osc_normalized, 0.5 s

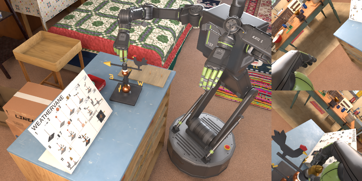R 506 -276 274, 5 4 -100, 74 67 6, 17, tips 15 30 124, 24 60 125, 6 63 125, -10 43 56, -22 42 51. L 383 179 389, 0 0 -100, -95 -31 0, 96, tips 15 12 123, 21 -106 124, 4 -106 125, -13 -107 122, -28 -104 102. Base. Camera 1077 639 1059, -42 -59 -69, -81 58 -1

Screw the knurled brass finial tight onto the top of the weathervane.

[0.011, 0.000, -0.043, 0.000, 0.000, 0.000, 0.95, 0.000, 0.000, 0.000, 0.000, 0.000, 0.000, 0.000, 0.000, 0.000, 0.000, 0.000, 0.000, 0.000, 0.000, 0.000, 0.000, 0.000, 0.000, 0.000, 0.000, 0.000, -1.00, 0.000, 0.000, 0.000, 0.000, 0.000, 0.000, 0.000, 0.000, 0.000, 0.000, 0.000, 0.000, 0.000, 0.000, 0.000, 0.000, 0.000, 0.000]
